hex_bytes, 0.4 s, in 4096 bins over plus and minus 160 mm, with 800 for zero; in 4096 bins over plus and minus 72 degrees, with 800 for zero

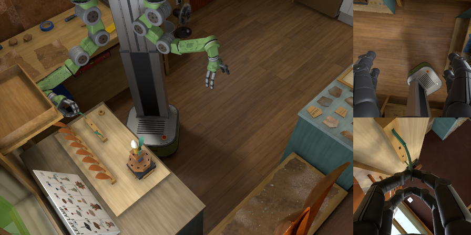R -687 1399 1118, 82 37 -43, 56 -66 50, 0, tips 18 -8 146, 18 6 147, -18 5 145, -18 -5 145. L 162 1334 1280, 18 98 -10, -70 6 -71, 126, tips 18 74 147, 18 -74 147, -18 -74 147, -18 74 147. Base. Camera 1540, -5 80 60, 100 6 0

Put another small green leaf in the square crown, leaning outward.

79A8BC7D7800800800FFF800800800800800800800800800800800800800800800800800800000800800800800800800800800800800800800800800800
